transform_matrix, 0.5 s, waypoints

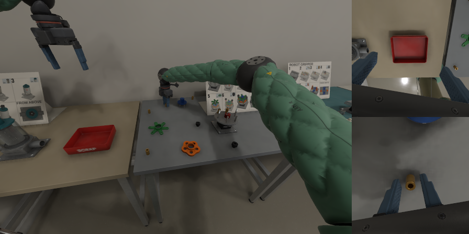R 884 233 24, 0 0 -100, -69 -72 0, 34. L 554 523 343, 0 1 -100, 11 -99 -1, 110. Base. Camera 148 23 451, 80 15 -58, 19 -98 0
right matrix: 0.720 -0.694 -0.002 0.884 -0.694 -0.720 -0.003 0.233 0.001 0.004 -1.000 0.024; gripper: 0.034
left matrix: 0.994 0.110 0.001 0.554 0.110 -0.994 0.006 0.523 0.002 -0.006 -1.000 0.343; gripper: 0.110
base: 0.000 0.000 0.000

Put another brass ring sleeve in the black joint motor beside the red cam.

right matrix: 0.720 -0.694 -0.002 0.884 -0.694 -0.720 -0.004 0.233 0.001 0.004 -1.000 0.031; gripper: 0.000
left matrix: 0.994 0.110 0.001 0.555 0.110 -0.994 0.005 0.523 0.001 -0.005 -1.000 0.343
